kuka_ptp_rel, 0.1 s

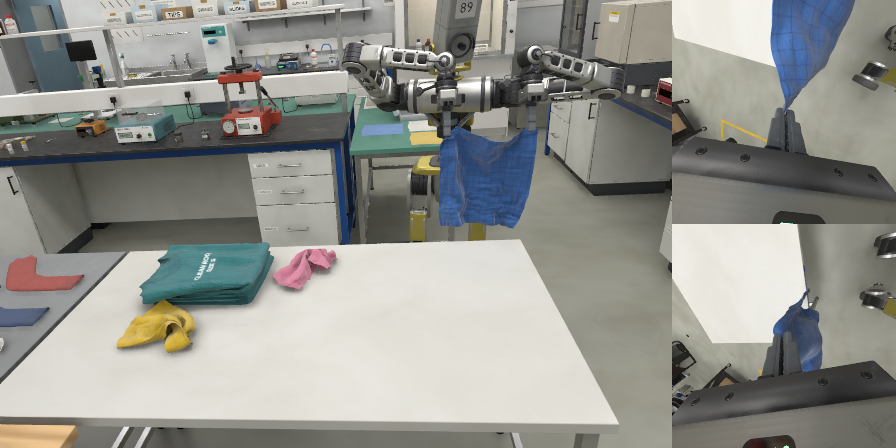R joints 127 15 -98 107 105 -78 170, 389 18 1162, 34 6 -94, -92 -17 -35, 2. L joints 108 70 -73 133 98 -105 -17, 346 264 1161, 34 6 -94, -92 -17 -34, 2. Torso joints 455. Base. Camera 1900 124 1571, -86 -28 -42, -27 96 -8

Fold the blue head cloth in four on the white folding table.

R: GRIP(3.0)
L: GRIP(0.0)
